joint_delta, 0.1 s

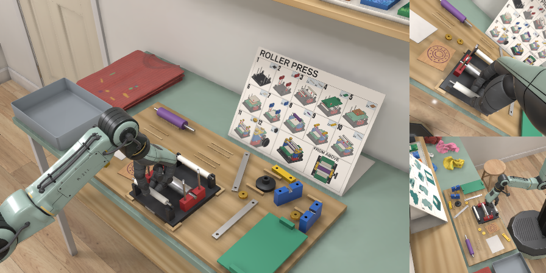R joints -6 -2 117 3 -90 -7, 496 70 100, -20 -5 -98, 95 22 -21, 10, tips 19 41 148, 30 69 150, 8 70 149, -13 51 68. Torso joints 734. Base. Camera 174 -765 965, 40 67 -62, 84 -54 -4

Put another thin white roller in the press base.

R500496485499519500490t502518494i499491497m499491496r500500501 B500500500
